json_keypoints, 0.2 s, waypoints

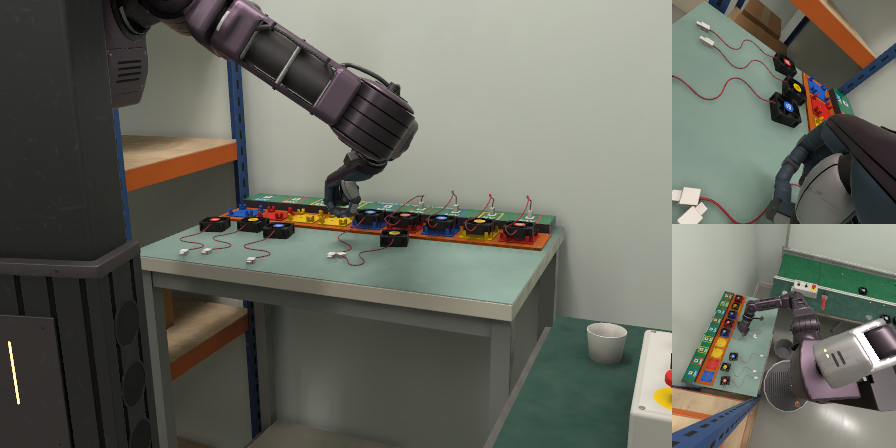R 355 -310 58, 2 5 -100, 57 82 5, 0, tips 14 34 89, 16 43 92, 5 37 57, -9 35 51, -18 33 46. Base. Camera -884 -584 379, 94 22 -25, 22 -98 -3
{"arm": {"points": [351.9, -315.6, 177.5, 348.9, -318.0, 57.1, 360.3, -301.6, 58.2], "thumb": [14.4, 33.6, 89.2], "index": [16.4, 42.7, 91.5], "middle": [5.3, 37.1, 56.8], "ring": [-8.5, 35.1, 50.6], "little": [-18.2, 33.4, 46.3]}, "base": [0.0, 0.0, 0.000]}

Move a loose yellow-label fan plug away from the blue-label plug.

{"arm": {"points": [346.9, -316.7, 174.4, 343.7, -318.7, 54.1, 356.8, -303.6, 55.1], "thumb": [14.5, 27.6, 90.7], "index": [15.9, 49.2, 91.5], "middle": [5.3, 36.6, 59.3], "ring": [-8.5, 34.1, 52.6], "little": [-17.2, 33.3, 48.3]}}
